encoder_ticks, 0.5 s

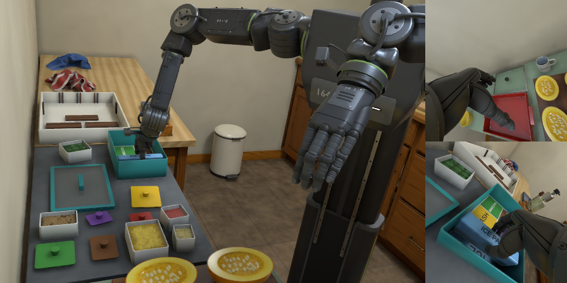R joints 57 88 -117 98 48 -64 160, 196 -589 915, 0 -2 -100, -52 -85 2, 28, tips 13 17 105, 19 58 106, 5 58 105, -9 36 47, -18 35 43. L joints 120 37 -112 113 74 -69 80, 528 100 1276, 0 0 -100, -100 0 0, 81, tips 13 10 103, 18 -89 104, 3 -90 105, -11 -90 102, -24 -88 86. Torso joints 915. Base. Camera 1021 268 1511, -75 -53 -40, -61 78 12
2694,3054,712,3167,2593,1318,3863,28,13,17,105,19,58,106,5,58,105,-9,36,47,-18,35,43,3416,2469,779,3332,2892,1264,2956,81,13,10,103,18,-89,104,3,-90,105,-11,-90,102,-24,-88,86,915,0,0,2048

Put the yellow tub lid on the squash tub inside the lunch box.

2695,3057,714,3170,2593,1315,3862,43,13,11,105,20,68,106,5,68,105,-9,35,53,-17,34,48,3416,2469,779,3332,2892,1264,2956,81,13,10,103,18,-89,104,3,-90,105,-11,-90,102,-24,-88,86,915,0,0,2048
